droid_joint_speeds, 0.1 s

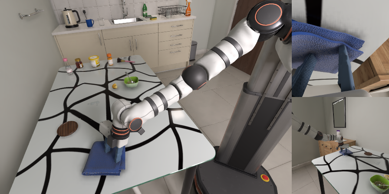R joints 34 37 41 36 -63 -15, 473 -525 30, 33 -8 -94, 25 97 1, 55. Torso joints 782. Camera 692 -250 553, -70 -40 -59, -47 88 -5

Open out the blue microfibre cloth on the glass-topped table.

[-0.80, 0.07, 1.05, 0.18, -0.27, 0.37, 0.42, -0.001]
